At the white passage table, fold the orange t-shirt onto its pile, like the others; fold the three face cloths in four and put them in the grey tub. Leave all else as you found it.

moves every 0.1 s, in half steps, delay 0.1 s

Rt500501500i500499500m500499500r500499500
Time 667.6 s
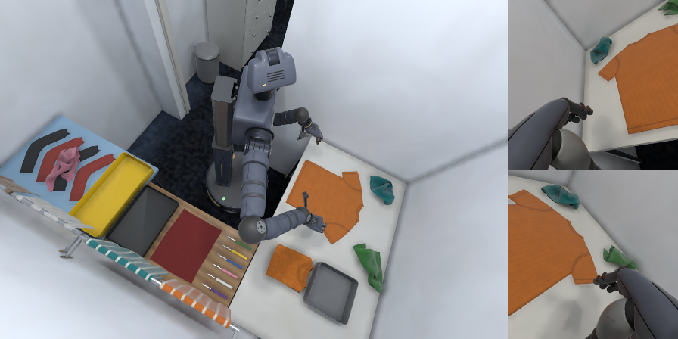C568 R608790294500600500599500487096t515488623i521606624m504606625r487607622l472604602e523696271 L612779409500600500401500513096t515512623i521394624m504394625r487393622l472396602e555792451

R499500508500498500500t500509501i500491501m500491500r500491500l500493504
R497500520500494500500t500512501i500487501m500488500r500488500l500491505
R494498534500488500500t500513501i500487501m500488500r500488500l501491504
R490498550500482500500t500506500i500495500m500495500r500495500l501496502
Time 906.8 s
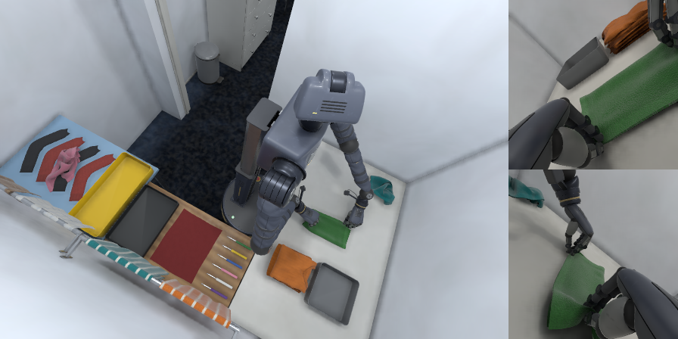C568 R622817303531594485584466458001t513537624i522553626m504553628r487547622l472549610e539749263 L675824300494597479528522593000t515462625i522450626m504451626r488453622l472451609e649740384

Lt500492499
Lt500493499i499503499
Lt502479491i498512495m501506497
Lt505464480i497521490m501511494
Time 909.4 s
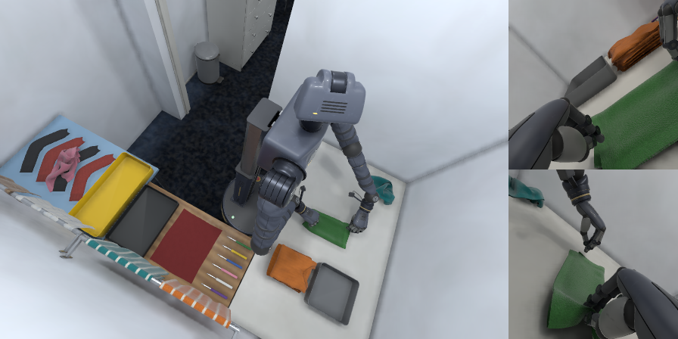C568 R622817303531594485584466458001t513537624i522553626m504553628r487547622l472549610e539749263 L675816292487594468535534587000t514446620i523451625m503451625r488449622l472447609e650737378

Lt499509502i501499500
L500500500
Lt498509502i501497501m499497501r500499500l500499500
L500502500502500501500t497518503i502489502m498488502r499491501l499492501
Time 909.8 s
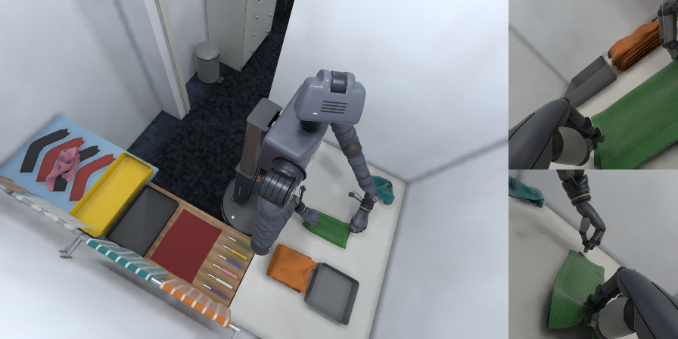C568 R622817303531594485584466458001t513537624i522553626m504553628r487547622l472549610e539749263 L675816292487594468535534587000t514448619i523452625m503452624r488449622l472447609e650737378

L500504504504498500500t497530503i502476504m499478503r500485500l498482501
L500504506505498498500t497535503i503471504m499478503r500482500l500481500
L499504508508496496500t500523501i501482501m501482500r501489499l501488499
L498506510510496497500t501510501i500488499m501491499r500490500l501491499
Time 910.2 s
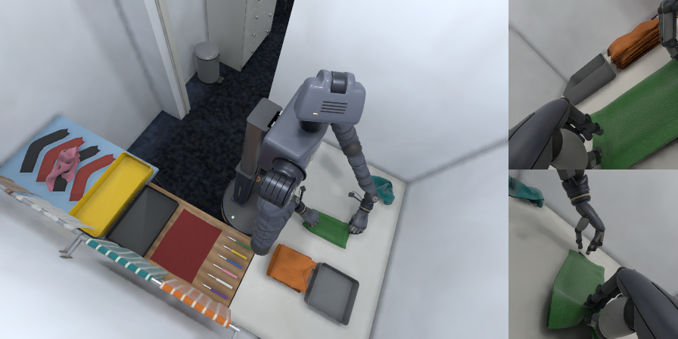C568 R622817303531594485584466457001t513537624i522553626m504553628r487547622l472549610e539749263 L675817293488595471535532588025t511474622i525435629m502433627r487435622l471431610e651737379

L498506510510496497500t502503501i499493498m501495499l501495499
L499506508510496497500t501500501i498495497
L498506510510496495500t501499501i498498498m501500500
L498506510510496495500t501499501
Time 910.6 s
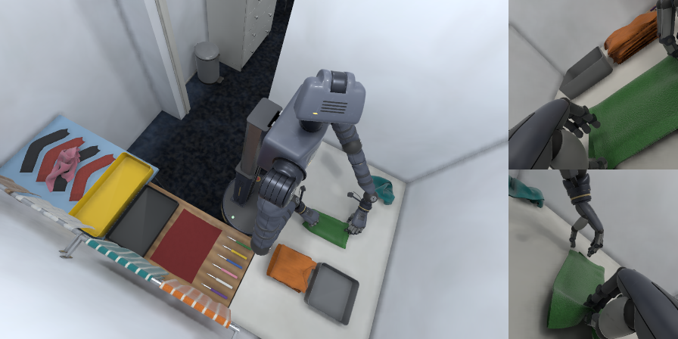C568 R622817303531594485584466458001t513537624i522553626m504553628r487547622l472549610e539749263 L675818295491597478533524591044t513484623i524425627m503424626r487425622l472423609e652737382

L497506509508496496500
L499504508508496496500t501499501i499500500
L500504506507496498500
L500502504505498498500t501499501i499501499
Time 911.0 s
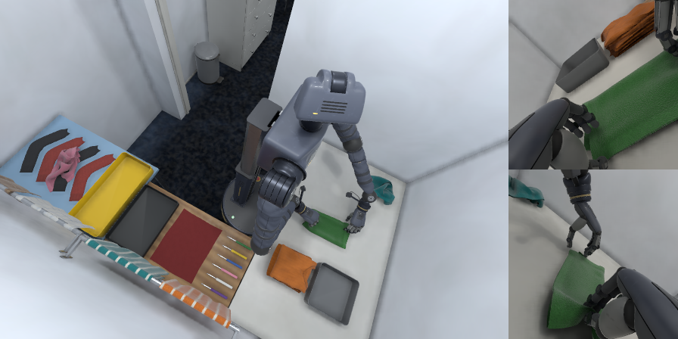C568 R622817303531594485584466458001t513537624i522553626m504553628r487547622l472549610e539749263 L674820297495599484530516594043t514483624i522424626m504424626r487425622l472423609e653737386

L500504504504498500500
hold
L500500500500500500500
hold
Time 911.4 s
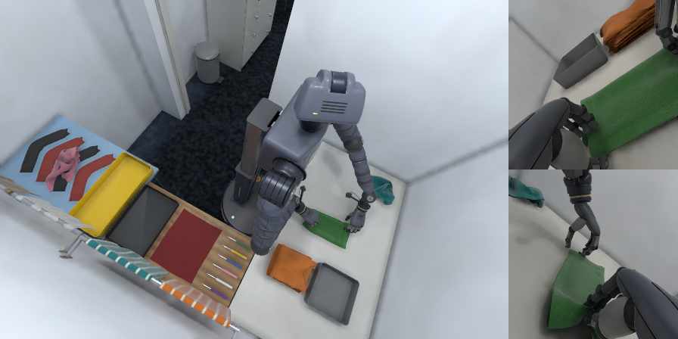C568 R622817303531594485584466457001t513537624i522553626m504553628r487547622l472549610e539749263 L675820298496599487529514595042t514482625i521425625m504424626r487425622l472423609e653737386

hold
L500502500
L500506500
L497510501
L497514501
L498514499
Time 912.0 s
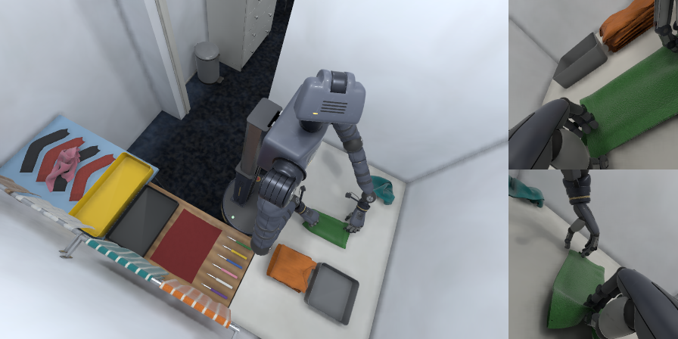C568 R622817303531594485584466457001t513537624i522553626m504553628r487547622l472549610e539749263 L675821298496599487529514595042t514482625i521425625m504424626r487425622l472423609e653737385

L500514500
L502512501
L500508500
Lm500500499
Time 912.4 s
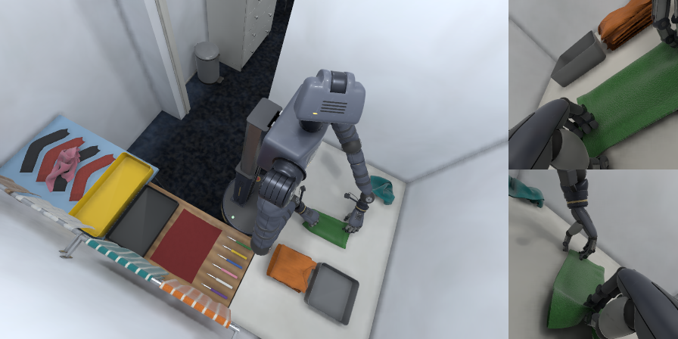C568 R622817303531594485584466458001t513537624i522553626m504553628r487547622l472549610e539749263 L674824298496599487529514595042t515482625i521425625m504424626r487425622l472423609e651738383

L500508500
Lm500501499
hold
Lt500495500i500504500m500504500r500505500l500505500
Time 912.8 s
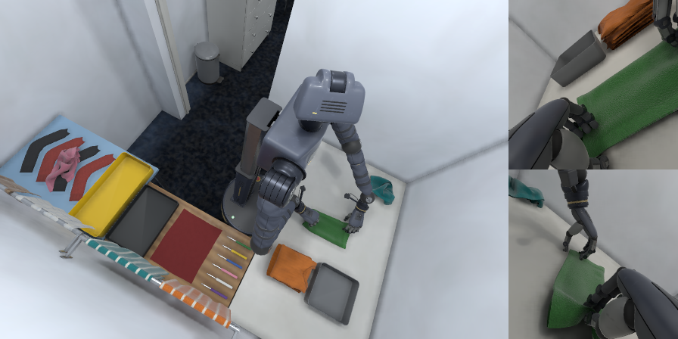C568 R622817303531594485584466458001t513537624i522553626m504553628r487547622l472549610e539749263 L675824298496599488529513595042t515482625i521425625m504425625r487425622l472423609e651738382

L498508499i500505500r500506500l500506500
L499508497497500501500i500505500m500504501r500506500l500506500
L497508497496500500500t500494500i500505500m500504501r500506500l500505500
L495508496496500500500i500505500m500505500r500506500l500505500
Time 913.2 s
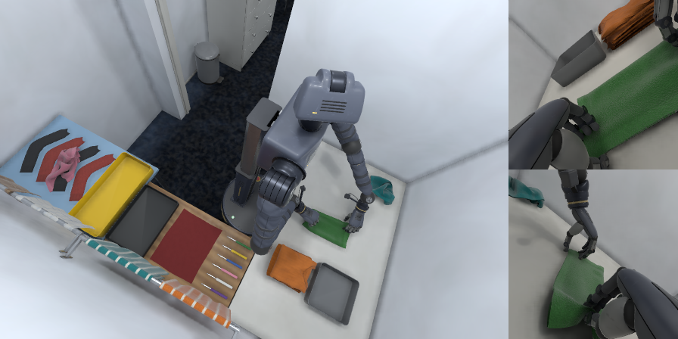C568 R622817303531594485584466458001t513537624i522553626m504553628r487547622l472549610e539749263 L675824298496599487529514595037t516481625i521430625m504429625r487431622l472429609e651738382

L497508497495500502500t499494500i500505500m500506500r500506500l500505500
L497510497495500502500t500493500i500506500m500506500r500506500l500505500
L495510496493500502500t500493500i500506500m500505500r500506500l500505500
L495510496493500502500t500492500i500506500m500506500r500506499l500505500
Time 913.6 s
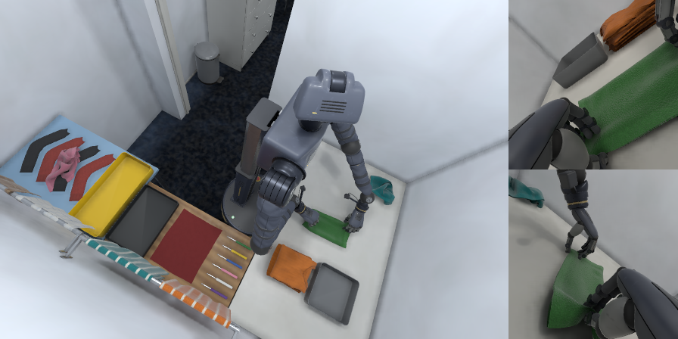C568 R622817303531594485584466458001t513537624i522553626m504553628r487547622l472549610e539749263 L674824297495599484528517594027t515478625i521436626m504435626r487439622l472436609e650738381

L495510496493502502500t500492500i500506500m500506500r500506499l500505500
L495510496492502504500t500492499i500507499m500506499r500506500l500505500
L495510496492500504500t500492499i500507499m500506499r500505500l501505500
L495510496492500504500t499493500i500506500m500506500r500505500l501505500
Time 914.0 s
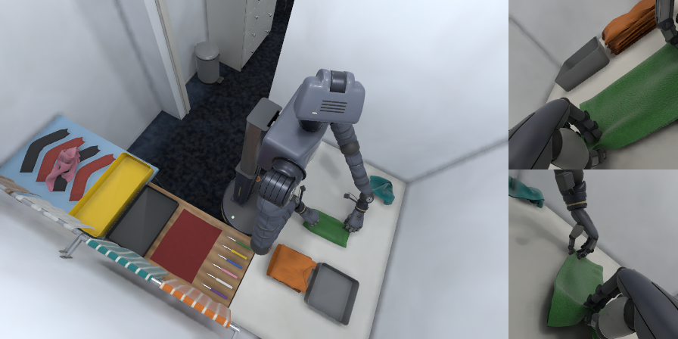C568 R622817303531594485584466458001t513537624i522553626m504553628r487548622l472549610e539749263 L674824296494598479529522593012t515470625i522443626m504442625r487446622l472442609e649739380

L494508498493500502500t500494500i499505500m500505500r500505500l500505500
L495508496t500493500i499507499m500506500r500504500l500505500
L495510496497500501500t500492499i500507498m500507499l500505500
L496510494t500496499m500507499
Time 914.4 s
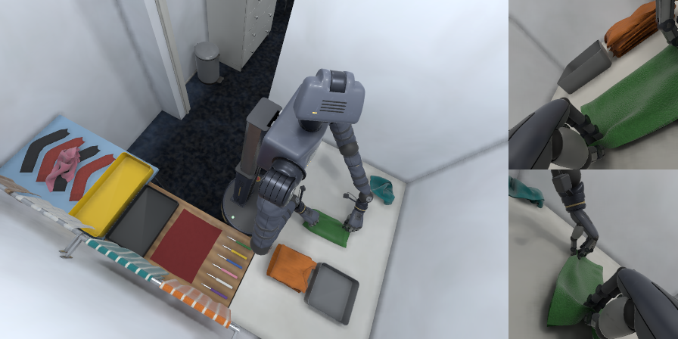C568 R622817303531594485584466458001t513537624i522553626m504553628r487548622l472549610e539749263 L674824295493597476528525592004t515467626i521448626m504447626r487452622l472448609e648740379

Lt501486496i499508498m500504498
Lt503468487i498516493m501508495
Lt506453475i497524488m502512492
Lt508451471i498526486m502514492
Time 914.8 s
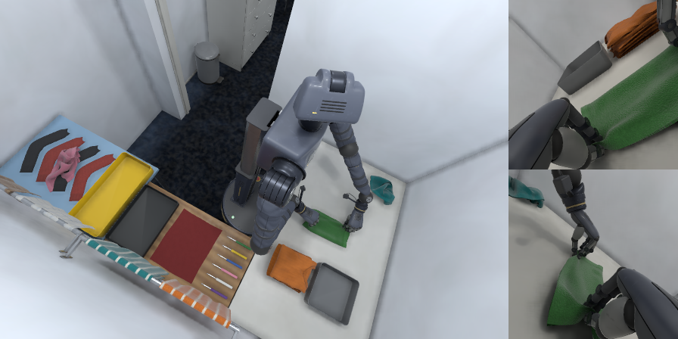C568 R622817303531594485584466458001t513537624i522553626m504553628r487548622l472549610e539749263 L673824294492597475529526592000t514465625i518451625m504449626r487453622l472451609e648739378

Li500526486
hold
hold
Lt507453471
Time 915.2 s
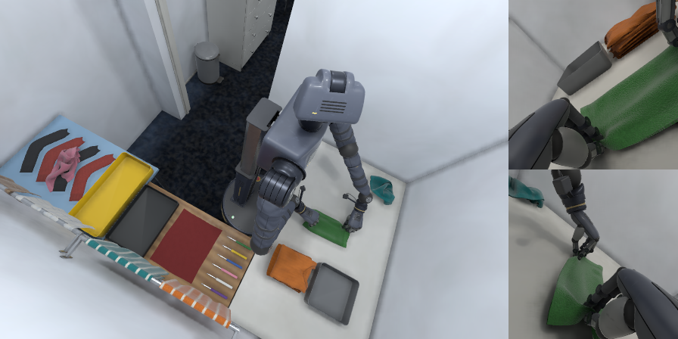C568 R622817303531594485584466457001t513537624i522553626m504553628r487548622l472549610e539749263 L673824294492596475529526592000t515463625i521450625m502450625r487453622l472451609e647740378

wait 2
L501502503
L502498501
L501490498
L502482494
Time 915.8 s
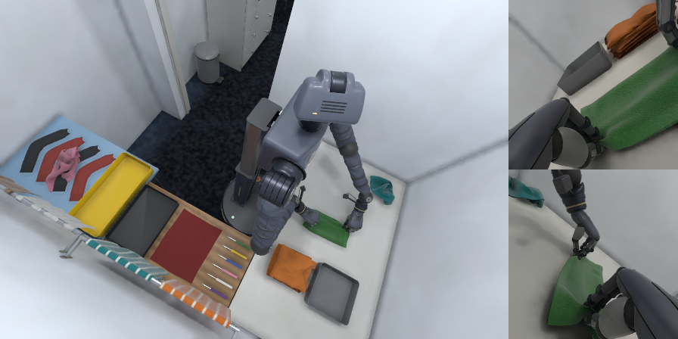C568 R622817303531594485584466457001t513537624i522553626m504553628r487548622l472549610e539749263 L673824294492596475529526592000t515463625i521450626m502451625r487453622l472451609e648740379

L499476491497502501500t507452471i496528485m503513493
L499472487495506502500
L498474482492508504500e508488490
R500500500 L497476480492508504500t506452470m501514492
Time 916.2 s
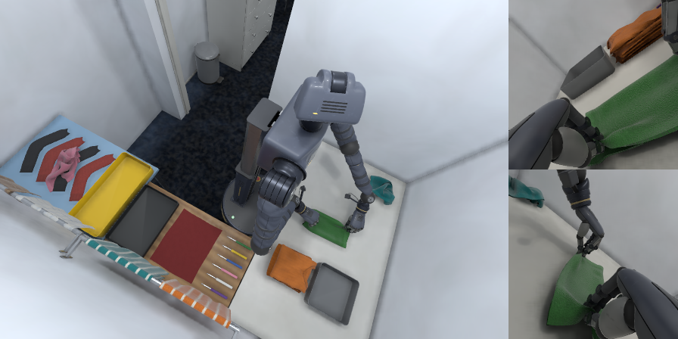C568 R622817303531594485584466458001t513537624i522553626m504553628r487547622l472549610e539749263 L673819292491596474530528591000t516462625i522450626m504451625r487453622l472451609e649739381

L498480482495506502500
L497482484495506502500
L497488486
L497492490497502501500
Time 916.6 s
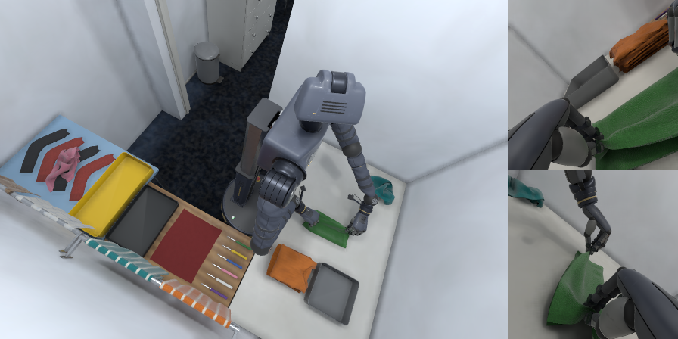C568 R622817303531594485584466457001t513537624i522553626m504553628r487547622l472549610e539749263 L672814288488594469534533588000t516461625i522450626m504451626r487453622l472451609e650737377

hold
hold
L500500500
hold
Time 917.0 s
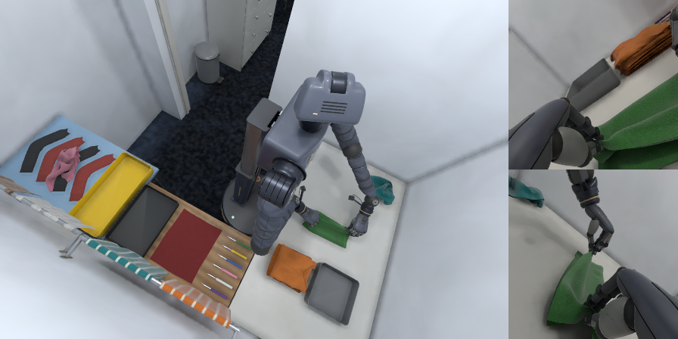C568 R622817303531594485584466457001t513537624i522553626m504553628r487547622l472549610e539749263 L672813286487594469535534587000t516461625i522450626m504451626r487453622l472451609e650737376

hold
hold
L497496497
L495494492501500498500
L490490488503500499500
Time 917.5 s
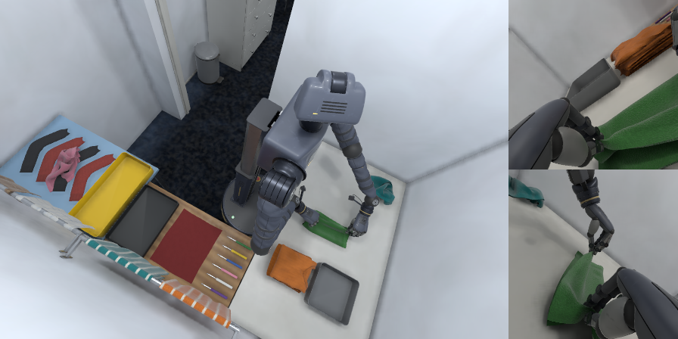C568 R622817303531594485584466457001t513537624i522553626m504553628r487547622l472549610e539749263 L672813286487594468535534587000t516461625i522450626m504451626r487453622l472451609e650737376

L487486483503498499500
L484484479505498498500
L481484476505498498500
L482482474505498498500
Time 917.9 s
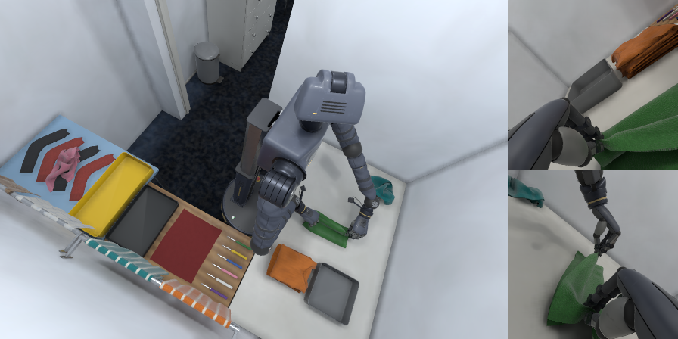C568 R622817303531594485584466457001t513537624i522553626m504553628r487547622l472549610e539750263 L669810282488595471535531588000t516461625i522450626m504451626r487453622l472451609e651737377

L479482475507498498500
L479480475508496496500
L483482477508496496500
L493494491505496498500
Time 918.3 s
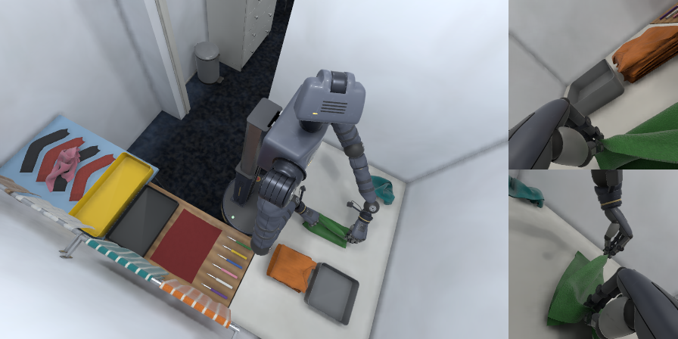C568 R622817303531594485584466457001t513537624i522553626m504553628r487547622l472549610e539750263 L665806277491597476533526591000t516461625i522450626m504451626r487453622l472451609e652735376

L502508505
L510518519497498501500
L514520525495500502500
L516522525495500502500
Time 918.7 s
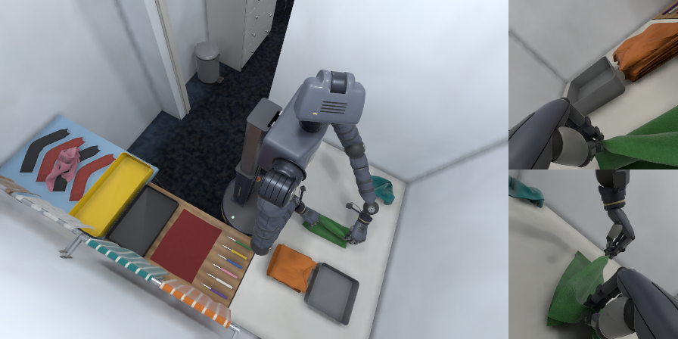C568 R622817303531594485584466457001t513537624i522553626m504553628r487547622l472549610e539749263 L665807277492597477532524592000t516461625i522450626m504451626r487453622l472451609e652735377

L515524523495500502500
L514526520495500502500
L516524519496500500500
L516526519497500501500
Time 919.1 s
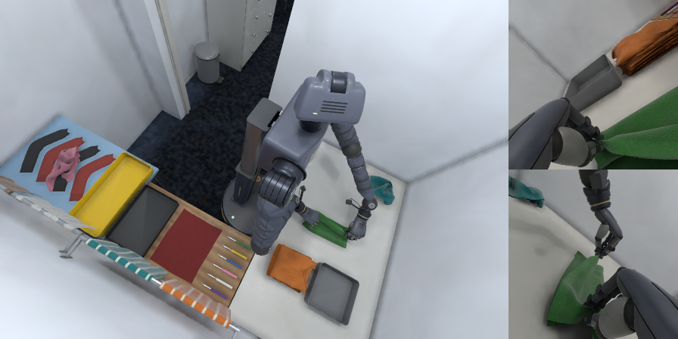C568 R622817303531594485584466458001t513537624i522553626m504553628r487547622l472549610e539749263 L668812282490596473531529590000t516461625i522450626m504451626r487453622l472451609e650737377

L515528518497500501500
L512526515
L508524512
L506518507
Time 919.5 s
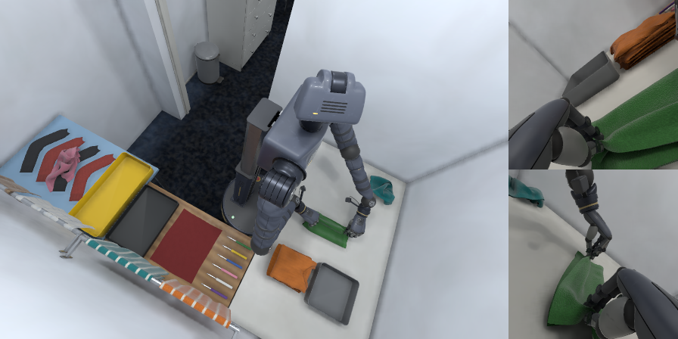C568 R622817303531594485584466457001t513537624i522553626m504553628r487547622l472549610e539749263 L672818286490595471531531590000t516461625i522450626m504451626r487453622l472451609e648738374

L503512503
L502506501
hold
hold
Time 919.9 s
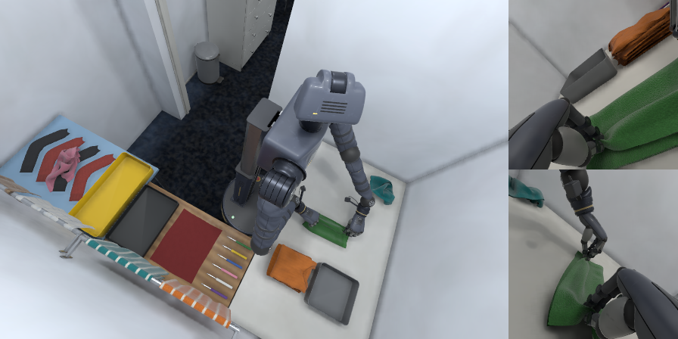C568 R622817303531594485584466457001t513537624i522553626m504553628r487547622l472549610e539749263 L672821287490595471531531590000t516461625i522450626m504451626r487453622l472451609e647737370

L501500503t506454472i495528485
Lt504467483i497516493m500505496r499493501l498494501
L502498505t501496496i499494499m500487500r499485501l498484502
L502498505t499518500i500478500m500478501r499478500l500477501
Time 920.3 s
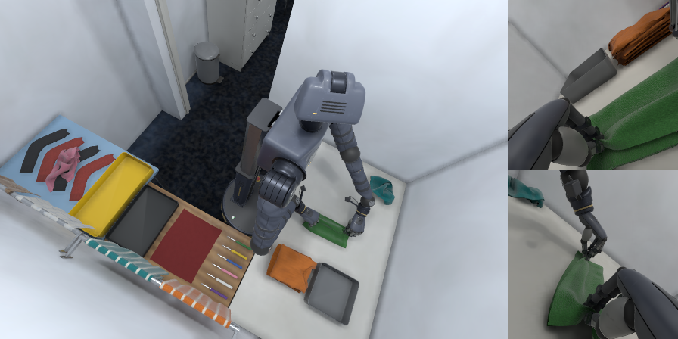C568 R622817303531594485584466457001t513537624i522553626m504553628r487547622l472549610e539750263 L673821287490595471531531590000t516461625i523449626m504450626r487451622l472450609e647737370

L502498505t499523500i499478500m501482500r500479499l502478499
L501498503t500523501i498479498m501484499r501487499l502487498
L500498504t500509500i499492499m500492499r501493500l501494499
L500498504t500501500i499499500m500496500
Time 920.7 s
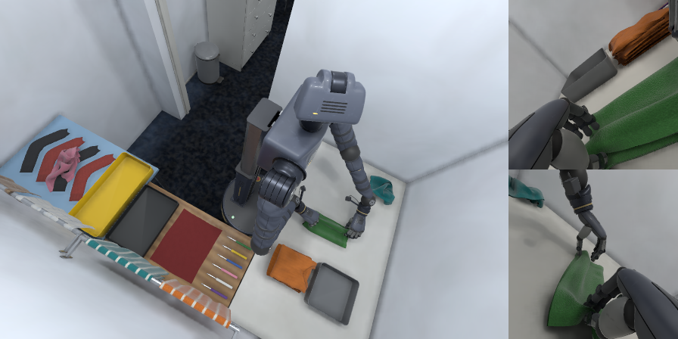C568 R622817303531594485584466458001t513537624i522553626m504553628r487547622l472549610e539750263 L673820288490595471531531590039t515481624i522426626m504428625r486427621l472424610e647737372

hold
Lm500501500
hold
hold
L501492503502496501500
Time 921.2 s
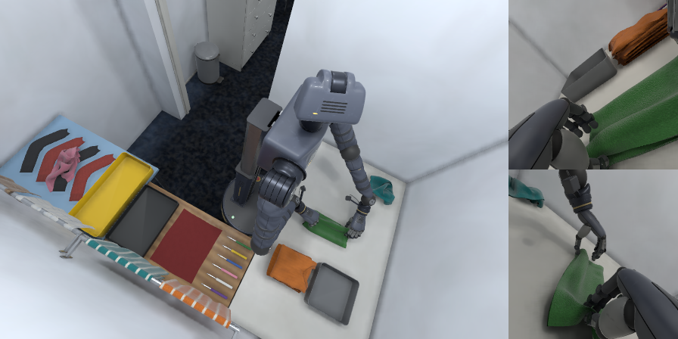C568 R622817303531594485584466457001t513537624i522553626m504553628r487547622l472549610e539749263 L673820289490595471531531590042t515482624i521425626m504425625r487424622l472422609e648738373

L500482506504490500500e517506553
L501474513505484498500e525502575
L503466520507478498500e528496579
L506468524507474498500e529488572
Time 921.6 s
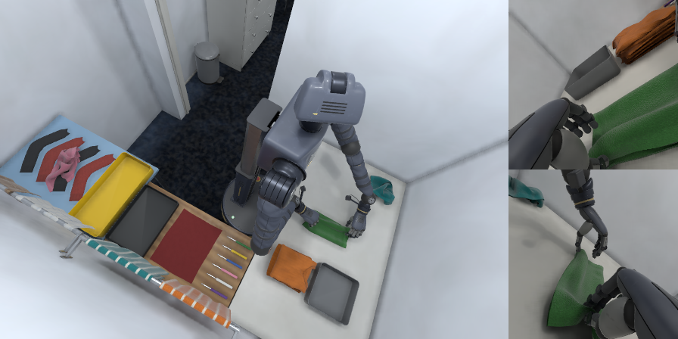C568 R622817303531594485584466457001t513537624i522553626m504553628r487547622l472549610e539750263 L674817290493596473525528593042t515482624i521425626m504425625r487424622l472422609e651738383

L507474522506470500500
L508482518506468502500
L510488514503466503500
L507492515503468503500e511490528
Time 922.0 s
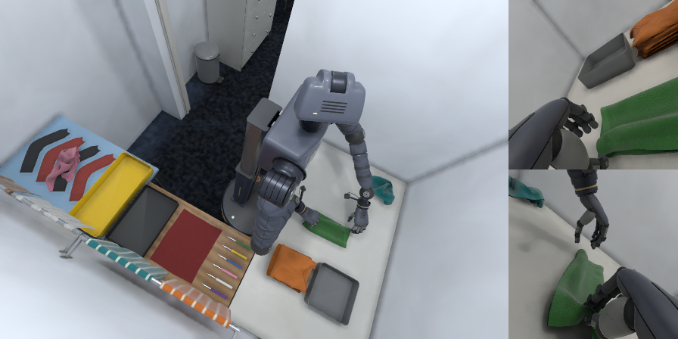C568 R622817303531594485584466458001t513537624i522553626m504553628r487547622l472549610e539750263 L676811295499597478504522597042t515482624i521425626m504425625r487424622l472422609e657734396

L507492515503468503500e484514531
L510492519503466503500
L517492523504466501500
L520492527504466501500
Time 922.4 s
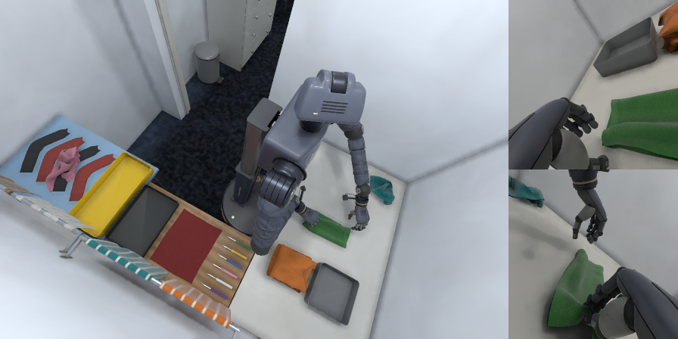C568 R622817303531594485584466457001t513537624i522553626m504553628r487547622l472549610e539749263 L678809299502598480479520596042t515482624i521425626m504425625r487424622l472422609e655736403

L521494529504468501500
L523494530504468501500
L522494532504468501500
L522494534504468501500
